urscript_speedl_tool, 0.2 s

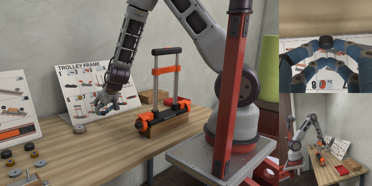R -178 360 953, -38 78 50, -80 0 -61, 19, tips 18 -16 146, 18 19 146, -18 7 146, -18 -4 146. Base. Camera 426, 0 28 96, 100 0 0

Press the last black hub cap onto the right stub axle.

speedl(in_tool([0.009, -0.112, -0.035, 0.55, -0.03, 0.27]), a=5)
rq_move(249)
set_thumb([0.000, 0.010, -0.002])
set_index([0.000, -0.011, -0.003])
set_middle([0.000, -0.010, -0.005])
set_ring([0.000, 0.010, -0.005])
set_base([0.000, 0.000, 0.00])
